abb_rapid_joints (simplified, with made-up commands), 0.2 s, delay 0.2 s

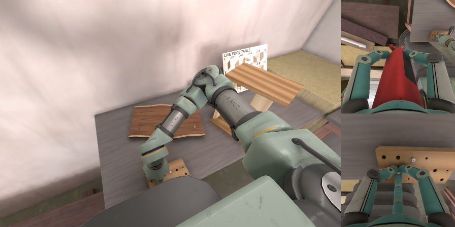R joints 84 18 -122 127 -140 81 33, 310 -68 911, 0 0 -100, -49 -87 0, 3, tips 0 -9 146, 8 5 146, -9 6 146. L joints 143 52 -108 107 -102 132 -53, 377 289 1362, 2 1 -100, 51 -86 0, 39, tips 0 24 145, 19 -17 146, -31 -10 146. Torso joints 495. Base. Head -24 47. Camera 99 -31 1530, 62 -28 -73, -41 -91 0
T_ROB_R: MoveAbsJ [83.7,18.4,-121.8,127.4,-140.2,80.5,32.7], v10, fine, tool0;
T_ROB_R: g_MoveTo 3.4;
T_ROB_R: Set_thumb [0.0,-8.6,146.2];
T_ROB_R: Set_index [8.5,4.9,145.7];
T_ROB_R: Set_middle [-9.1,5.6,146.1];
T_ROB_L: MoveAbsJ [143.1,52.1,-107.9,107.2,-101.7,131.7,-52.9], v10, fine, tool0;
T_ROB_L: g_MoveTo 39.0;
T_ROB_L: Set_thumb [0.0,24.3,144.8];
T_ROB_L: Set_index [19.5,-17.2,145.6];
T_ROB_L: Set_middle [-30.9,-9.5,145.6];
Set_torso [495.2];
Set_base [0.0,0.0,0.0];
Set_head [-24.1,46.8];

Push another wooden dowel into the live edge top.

T_ROB_R: MoveAbsJ [84.1,18.4,-121.5,127.5,-139.8,80.6,32.6], v20, fine, tool0;
T_ROB_R: g_MoveTo 0.0;
T_ROB_R: Set_thumb [0.0,-2.1,142.6];
T_ROB_R: Set_index [1.3,0.6,141.2];
T_ROB_R: Set_middle [-0.7,1.0,141.4];
T_ROB_L: MoveAbsJ [143.2,52.0,-107.9,107.1,-101.7,131.8,-53.1], v10, fine, tool0;
T_ROB_L: g_MoveTo 23.9;
T_ROB_L: Set_thumb [-1.0,-7.7,124.8];
T_ROB_L: Set_index [-19.3,6.0,113.6];
T_ROB_L: Set_middle [16.0,11.7,113.6];
Set_base [0.0,0.1,0.0];
Set_head [-24.0,46.8];
